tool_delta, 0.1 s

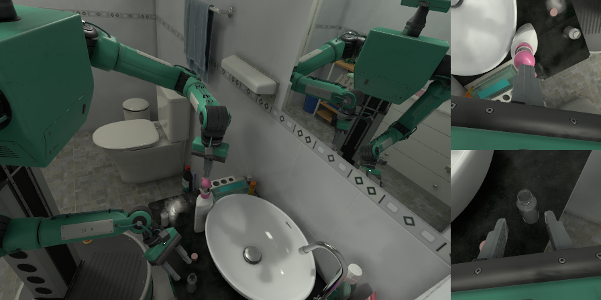R -42 772 386, 67 66 -35, -48 2 -88, 51. L 8 557 608, -2 100 -7, -97 0 23, 0. Base. Camera 852, 8 60 80, 99 -13 0

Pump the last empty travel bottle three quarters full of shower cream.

R499502518 L500500500 B500500500
